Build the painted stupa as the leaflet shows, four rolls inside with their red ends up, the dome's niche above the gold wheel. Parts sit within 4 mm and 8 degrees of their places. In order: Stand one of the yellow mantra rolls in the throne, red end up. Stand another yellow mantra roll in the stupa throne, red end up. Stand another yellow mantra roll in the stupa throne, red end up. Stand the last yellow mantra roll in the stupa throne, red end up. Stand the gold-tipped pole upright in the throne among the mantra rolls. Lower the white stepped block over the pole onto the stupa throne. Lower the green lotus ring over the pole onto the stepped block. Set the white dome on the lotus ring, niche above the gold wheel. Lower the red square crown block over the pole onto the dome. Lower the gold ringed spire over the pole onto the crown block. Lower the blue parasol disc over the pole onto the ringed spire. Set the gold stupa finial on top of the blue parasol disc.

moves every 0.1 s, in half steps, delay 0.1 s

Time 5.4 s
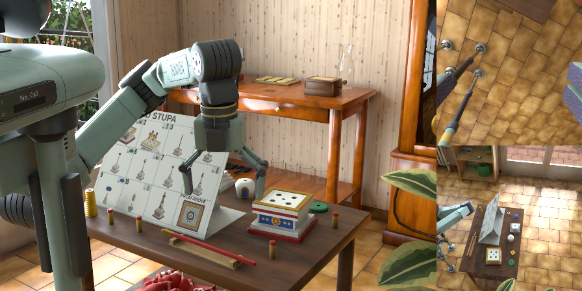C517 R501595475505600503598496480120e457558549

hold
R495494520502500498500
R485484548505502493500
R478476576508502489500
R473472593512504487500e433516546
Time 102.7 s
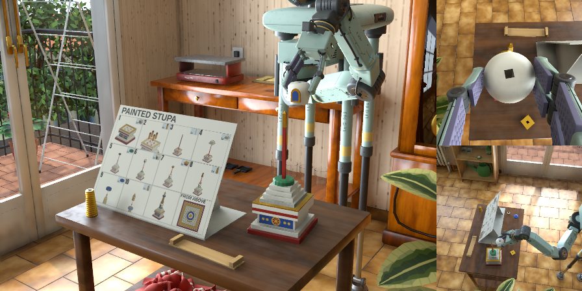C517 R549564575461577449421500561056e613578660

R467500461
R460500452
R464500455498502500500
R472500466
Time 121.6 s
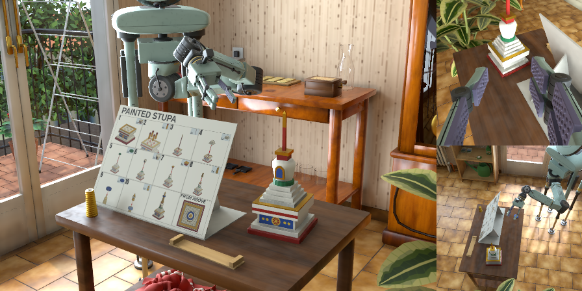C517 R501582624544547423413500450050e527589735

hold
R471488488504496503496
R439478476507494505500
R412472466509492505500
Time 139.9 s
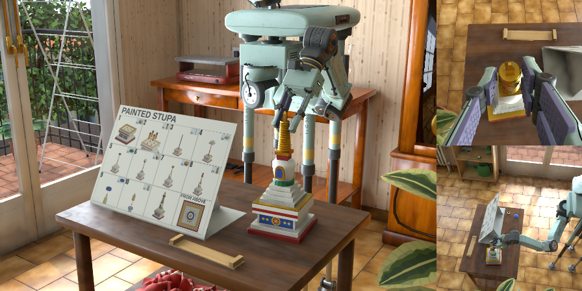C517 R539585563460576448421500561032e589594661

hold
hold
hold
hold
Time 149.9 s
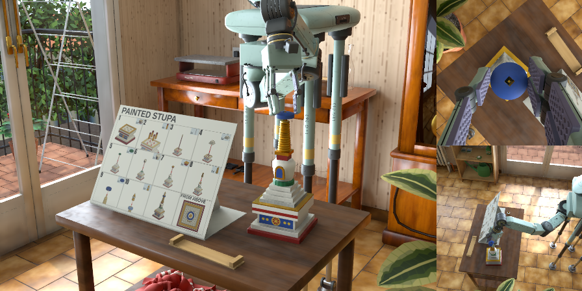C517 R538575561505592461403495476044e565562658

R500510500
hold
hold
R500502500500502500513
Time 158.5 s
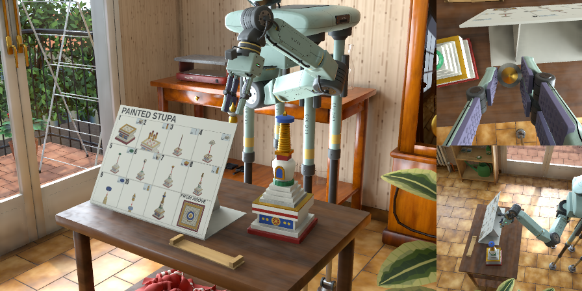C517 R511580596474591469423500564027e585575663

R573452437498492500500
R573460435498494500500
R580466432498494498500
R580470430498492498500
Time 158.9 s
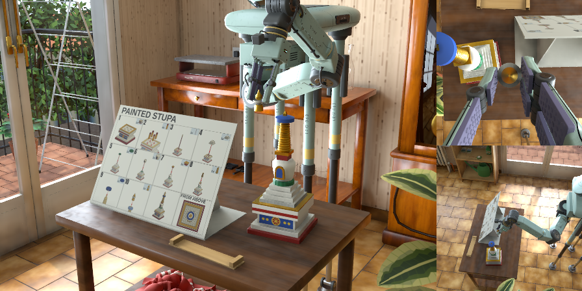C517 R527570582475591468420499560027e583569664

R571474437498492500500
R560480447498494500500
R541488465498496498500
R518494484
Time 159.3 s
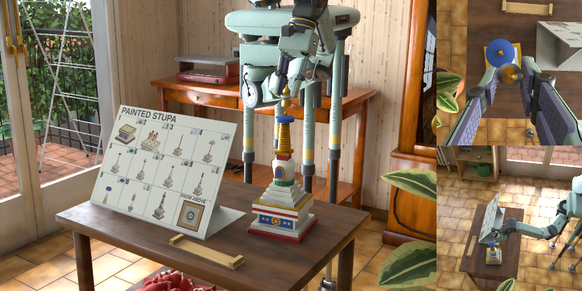C517 R542565570476591467418499557027e575563662

hold
hold
hold
hold
hold
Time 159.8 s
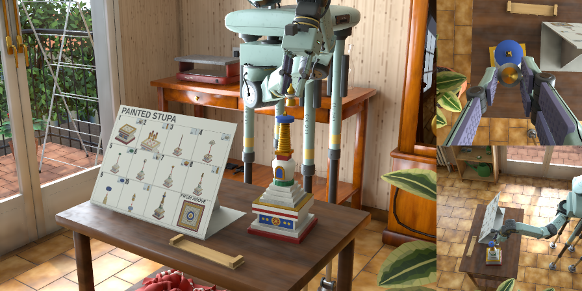C517 R543565569477591466417500556027e573561662

R498500498
hold
hold
hold
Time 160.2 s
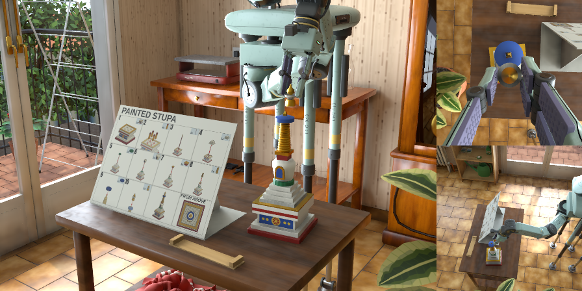C517 R543565568477591466417500556027e573561661

R492500487
R481500473498500498500
R479502473
R485502478
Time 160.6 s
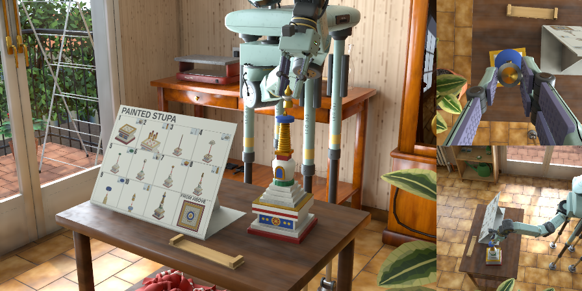C517 R540565565478591466417501556027e568560660

R492506487
R497508494
R500510498
R500510500
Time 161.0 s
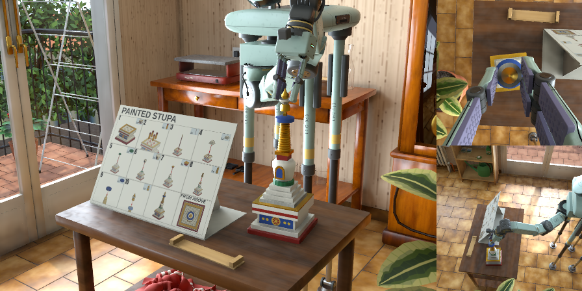C517 R539567562478591466417501556027e564560658

R500512500
R500512500
R500508500
R500506500
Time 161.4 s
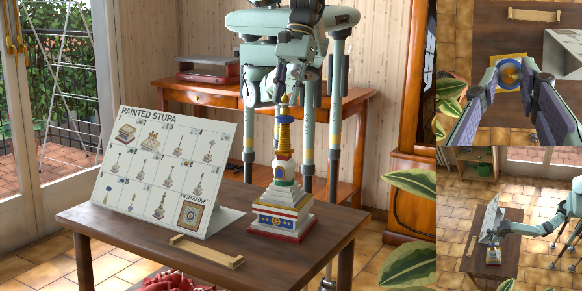C517 R539568563478591465417501556027e566562658

hold
hold
R500506500502486500500
R500500500500472500500
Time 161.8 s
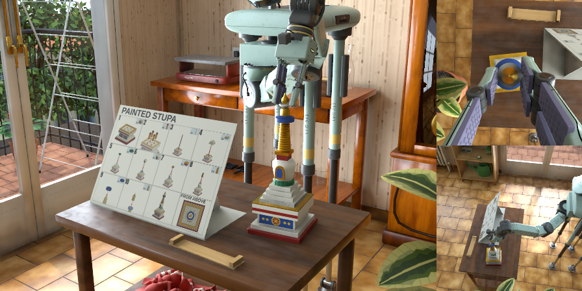C517 R539569562478591465416501555027e567562658

R500498502498466500500
R498498502500464500500
R498500502500466500500
R498498500500470500500
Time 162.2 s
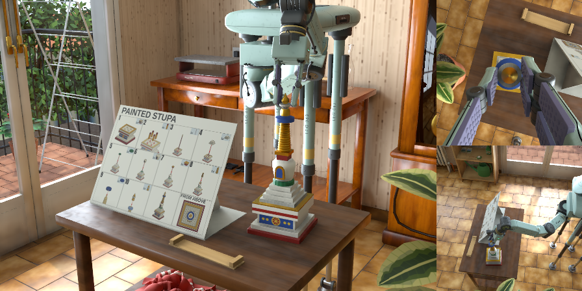C517 R539569563488591461405501532027e569562659

R500498500500482500500
hold
hold
R500502500500516500507
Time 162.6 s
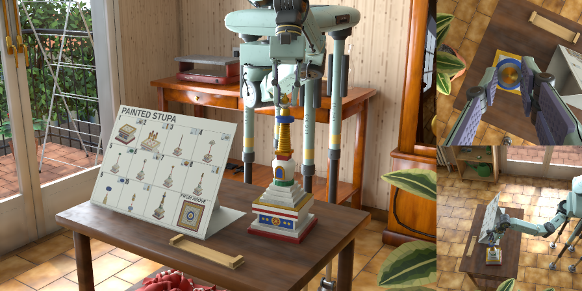C517 R538569563493591460402501521027e569561660

R500502500500532500500
R502502498500538500500
R502500498500536500500
R500498500500538500500
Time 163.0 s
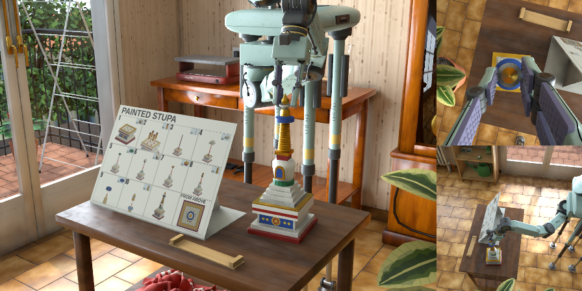C517 R539570562484591462409501542027e569562659

R500500500500534500500
R502500500500518500500
R500500500500500500500
R498500500500482500500
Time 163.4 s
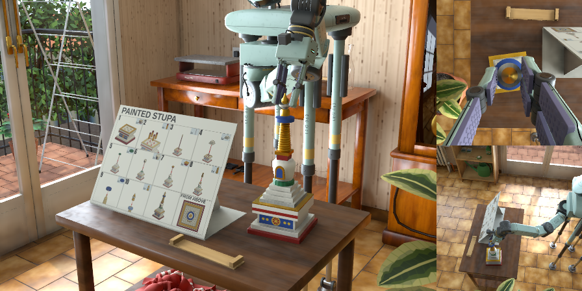C517 R539569562477591466419501558027e567562658

R498500500500468500500
R500500502500462500500
R500500502500466500500e508504501
R500500500500480500500
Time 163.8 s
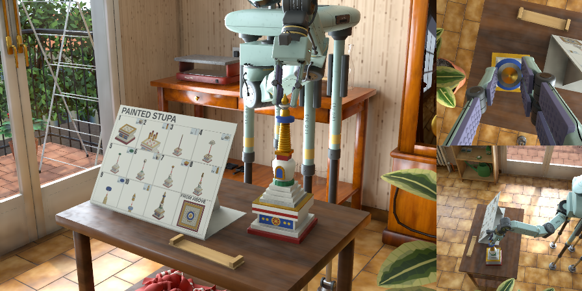C517 R539570563486591462407501538027e569562659

hold
hold
R500500500500500500540
R500500500500500500540
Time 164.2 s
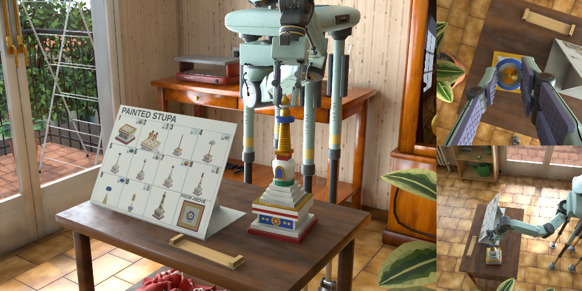C517 R539570563488591461405501533027e569563659

R500500502500500500540
R500498502500500500540
R500500500500500500540
R500500500500500500540
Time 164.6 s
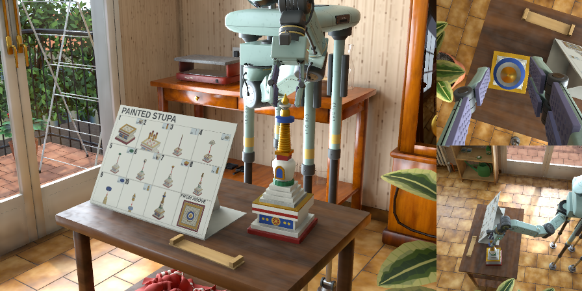C517 R539569563488591461405501532050e569563659

R500500500500500500540
R500500500500500500536
hold
hold
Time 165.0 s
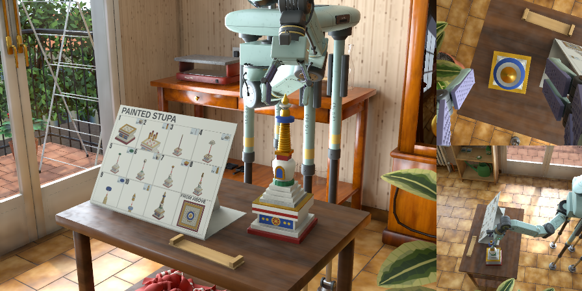C517 R539569563488591461405501532086e569563659

hold
hold
hold
R500498500
hold
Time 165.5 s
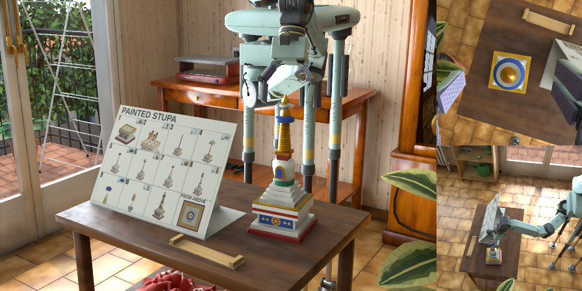C517 R539570563488591461405501532099e569563659

R500496502
R501492504
R505474511
R505454521
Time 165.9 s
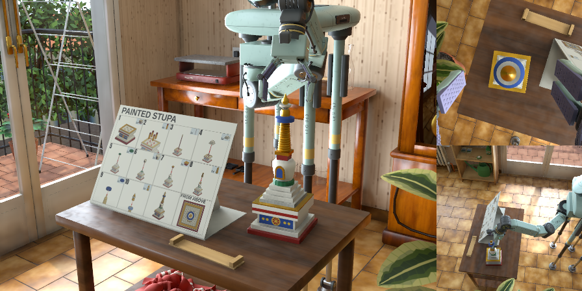C517 R539568563488591461405501532099e569562659

R504440543500498500500
R504436563500494500500
R502450579500492500500
R496468590500490500500
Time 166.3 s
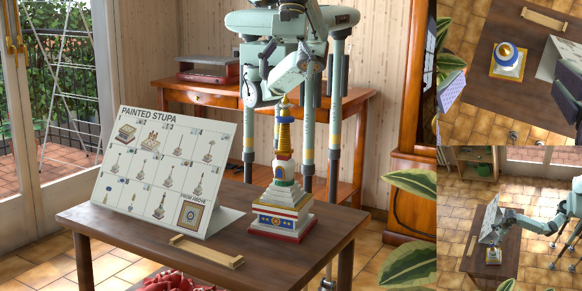C517 R540555574489591460405501530099e571556663

R495482582502490500500e545504522
R496486562502492500500e525512507
R498494532e508506499
hold
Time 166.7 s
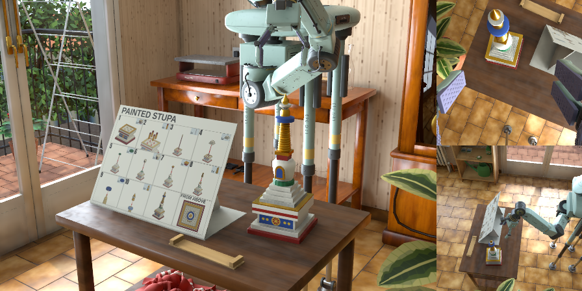C517 R538551589492591459403502524099e581556669

R500500502
R500500500502500500500
hold
hold
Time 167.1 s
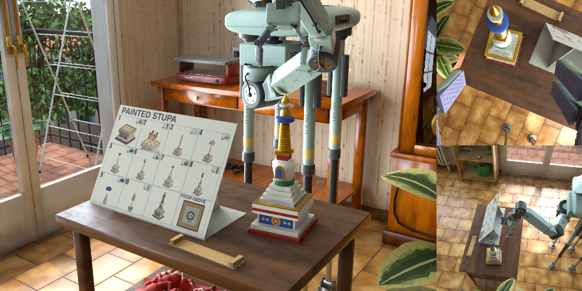C517 R538551590492591460403501523099e581557669

hold
hold
hold
hold
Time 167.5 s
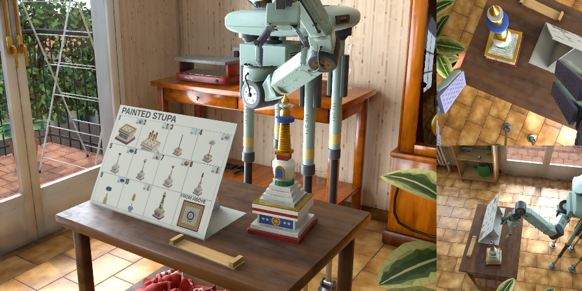C517 R538551590492591460403501524099e581556669

hold
hold
hold
hold
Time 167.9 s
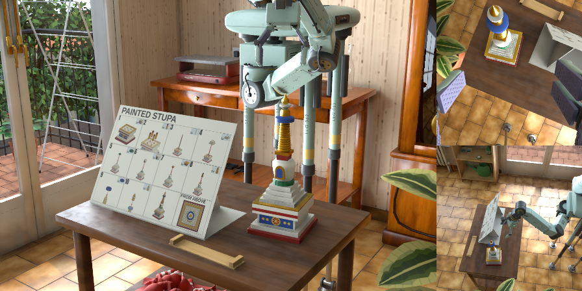C517 R538551590492591460403501524099e581556669

done
